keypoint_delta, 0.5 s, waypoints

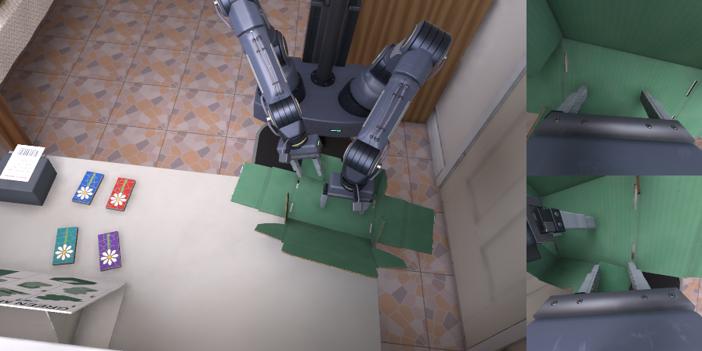R 186 995 704, 40 90 -18, -88 43 19, 50. L 275 1015 603, 0 100 -1, -99 0 15, 99. Base. Camera 1790, 4 82 57, 100 -5 0

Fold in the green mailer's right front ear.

R466478480470524505463503509 L499512502496499503505500500 B500500500
